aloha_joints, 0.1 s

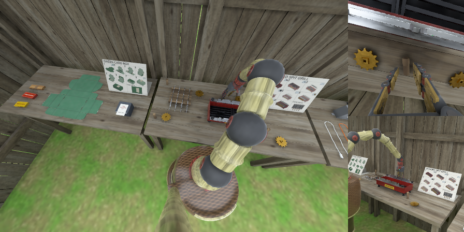R joints 38 36 32 69 9 36 -41, 609 -424 67, 17 -2 -98, 8 100 0, 44. Torso joints 269. Base. Camera 42 174 922, 46 -8 -88, -18 -98 0
[0.670, 0.621, 0.550, 1.198, 0.163, 0.625, -0.711, 0.34, 0.269, 0.000, 0.000, 0.000]

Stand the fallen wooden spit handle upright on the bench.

[0.673, 0.654, 0.570, 1.191, 0.173, 0.579, -0.721, 0.34, 0.269, 0.000, 0.000, 0.000]
